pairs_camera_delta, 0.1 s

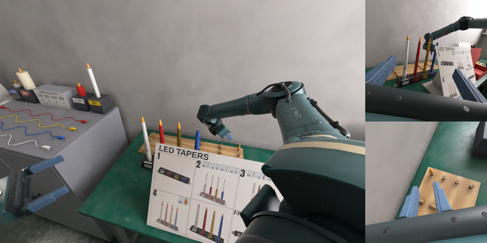R 229 70 763, 64 50 59, 30 54 -79, 28. L -337 144 413, 80 -39 45, 60 49 -63, 110. Base. Head -39 34. Camera 613, 0 -83 -56

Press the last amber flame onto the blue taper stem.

R: position x=+30 y=+24 z=+21 rotation rx=+0.4 ry=+2.9 rz=-1.1 | L: position x=+0 y=+0 z=+0 | base forward=+0 left=+0 turn_left=+0.0
